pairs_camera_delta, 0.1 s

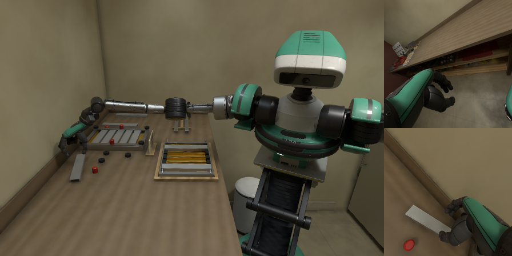R -485 101 1024, -3 93 37, -96 8 -27, 47, tips 15 16 124, 24 77 125, 6 78 125, -10 41 66, -22 39 59. L 547 170 620, -2 92 39, 84 -19 50, 16, tips 15 -31 125, 23 -61 126, 7 -62 126, -10 -40 66, -21 -39 59. Base. Camera 573, 3 -93 -38

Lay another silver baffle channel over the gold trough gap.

R: position x=+0 y=+9 z=+3 rotation rx=-0.1 ry=+0.0 rz=+0.1 grip=+1 thumb thumb_x=+0 thumb_y=+0 thumb_z=+0 index index_x=+0 index_y=+0 index_z=+0 middle middle_x=+0 middle_y=+0 middle_z=+0 ring ring_x=+0 ring_y=+0 ring_z=+0 little little_x=+0 little_y=+0 little_z=-1 | L: position x=+0 y=+0 z=+0 grip=+1 thumb thumb_x=+0 thumb_y=+0 thumb_z=+0 middle middle_x=+0 middle_y=+0 middle_z=+0 ring ring_x=+0 ring_y=+0 ring_z=+0 little little_x=+0 little_y=+0 little_z=-1 | base forward=+0 left=+0 turn_left=+0.0
